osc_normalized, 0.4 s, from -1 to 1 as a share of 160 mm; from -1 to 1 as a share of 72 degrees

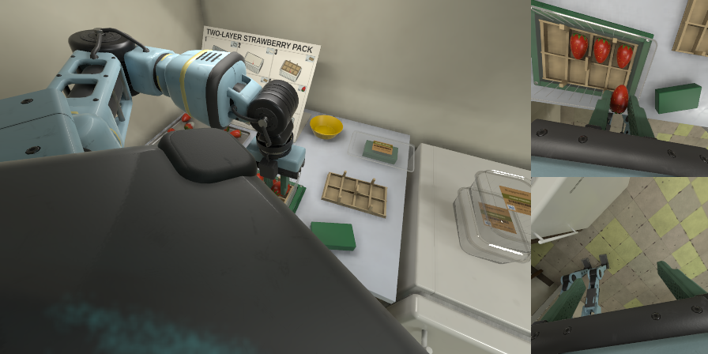R 330 -373 200, 0 0 -100, 0 -100 0, 110. L 343 309 105, 4 -5 -100, 47 -88 6, 26. Base. Head 53 50. Camera 124 62 526, 39 52 -76, 80 -60 0

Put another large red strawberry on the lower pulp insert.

[0.000, 0.000, 0.000, 0.000, 0.000, 0.000, -1.00, 0.003, 0.000, -0.337, 0.000, 0.000, 0.000, 0.56, 0.000, 0.000, 0.000, 0.000, 0.000]
